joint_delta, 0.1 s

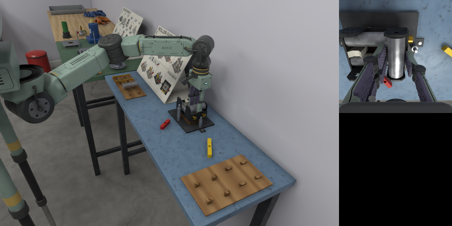R joints -28 105 87 75 -104 -97 -47, 810 -115 93, -1 0 -100, -3 -100 0, 33. Torso joints 616. Base. Camera 315 -775 603, 40 72 -56, 88 -47 3

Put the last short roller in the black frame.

R500527495485477484510500 T501 B500500500
